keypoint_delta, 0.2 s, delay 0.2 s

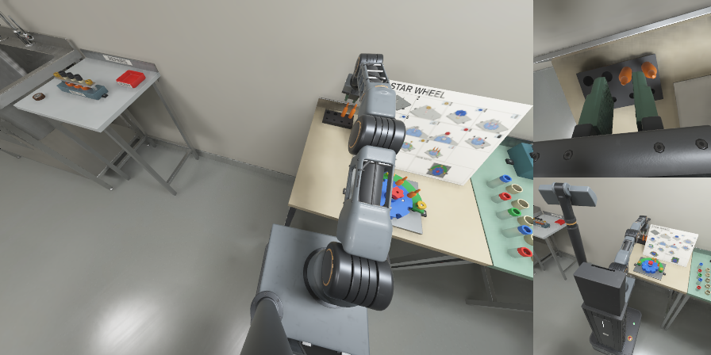R 371 512 702, 17 91 39, 92 0 -39, 24. Base. Head 12 60. Camera 638, 0 87 50, 100 0 0

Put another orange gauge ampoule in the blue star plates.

R501528501 B500500500
